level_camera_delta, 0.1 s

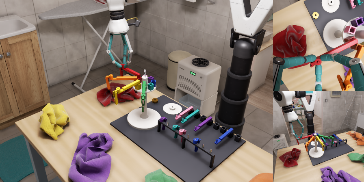R -59 578 1113, 9 99 -10, -26 -7 -96, 12, tips 0 -13 199, 10 5 199, -11 6 199. Base. Camera 803, 0 54 84, 100 0 0

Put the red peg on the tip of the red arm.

R500500500500500500488t500502499i497499499m503498499 B500500500
